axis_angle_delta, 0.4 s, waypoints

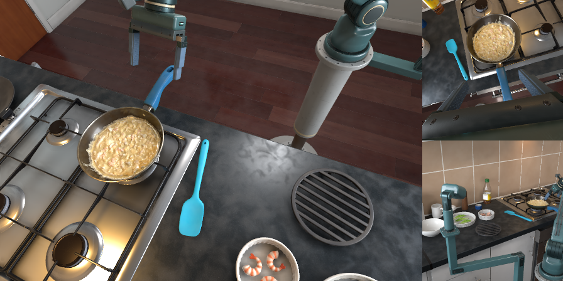R 477 -382 184, 54 3 -84, 4 -100 -1, 110. Camera 795 -27 601, -42 -29 -86, -48 87 -6

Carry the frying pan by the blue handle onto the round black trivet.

position: 1.1 -2.4 -3.4; rotation: 0.00 -1.00 0.06 10.4
